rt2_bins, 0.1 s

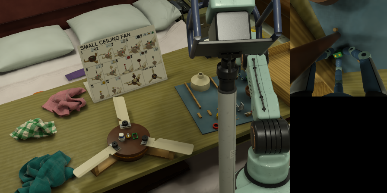R 543 -359 32, -19 -17 -97, 86 45 -25, 27, tips 0 -21 146, 18 10 146, -18 11 147. Base. Camera -707 728 1290, 70 -28 -65, -42 -91 -6

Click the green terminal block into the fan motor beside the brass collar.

0 128 128 128 128 128 128 206 128 128 128 128 128 128 128 128 128 128 128 128
